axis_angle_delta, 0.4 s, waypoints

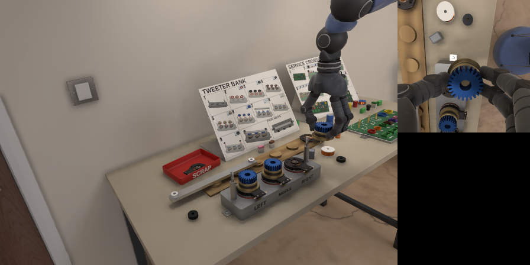R 622 -168 1025, 0 1 -100, -98 18 0, 43, tips 0 -33 175, 15 33 177, -15 32 178. Base. Camera 296 594 1382, 71 -58 -40, -66 -74 -11

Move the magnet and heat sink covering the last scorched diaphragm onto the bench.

position: -3.3 -3.7 -10.0; rotation: -0.40 0.61 0.68 0.7; gripper: 2.8; thumb: 0.0 3.8 -1.6; index: 0.0 -3.2 -1.1; middle: 0.0 -3.2 -1.1
base: 0.0 0.0 0.0
